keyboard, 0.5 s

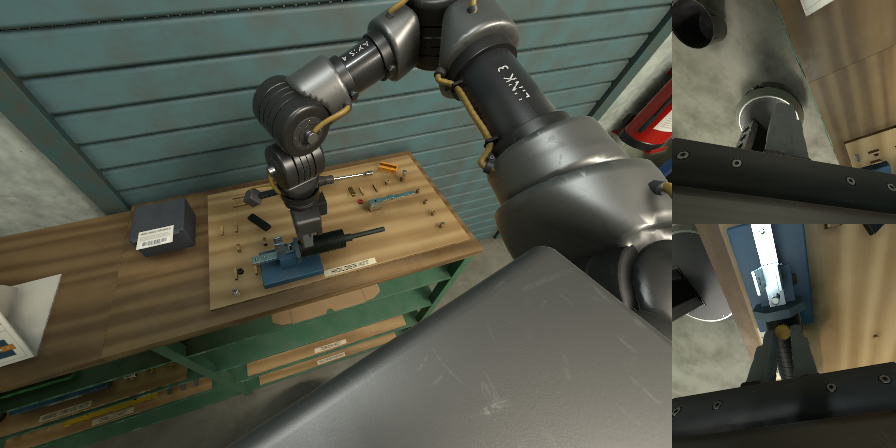R -63 484 343, 0 100 0, -31 0 95, 16. L -499 401 73, 0 100 0, 36 0 93, 0. Base. Head -30 52. Camera 592, 0 79 62, 100 0 0

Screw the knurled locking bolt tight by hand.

R> s2 e25 z15
